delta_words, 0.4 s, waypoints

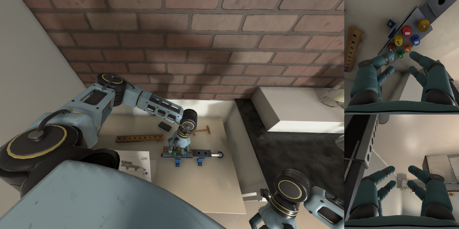R 300 553 -90, -14 76 -63, 98 0 -22, 26, tips 18 -21 131, 19 21 131, -19 20 131, -19 -21 131. L 26 611 237, -18 97 -17, 64 -1 -77, 30, tips 18 23 131, 19 -23 131, -19 -24 131, -19 24 131. Base. Camera 1617, 0 80 60, 100 0 0

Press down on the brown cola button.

R right 0t500500500i500500500m500500500r500500500 L left 23 down 10 away 15 tipnear 6 ccw 1 tipleft 9 close 2t500499500i500501500m500502500r500499500
